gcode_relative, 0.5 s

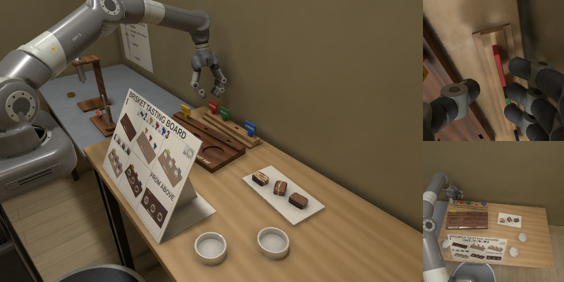R 785 140 137, 3 -18 -98, 94 -33 9, 29, tips 0 -28 176, 30 25 178, 0 25 178, -30 25 178. Base. Camera 34 -770 651, 54 65 -54, 76 -65 -1

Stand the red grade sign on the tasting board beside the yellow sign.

G91 G1 X14.5 Y-2.9 Z-13.6 A-4.6 B3.4 C15.3 S29.2
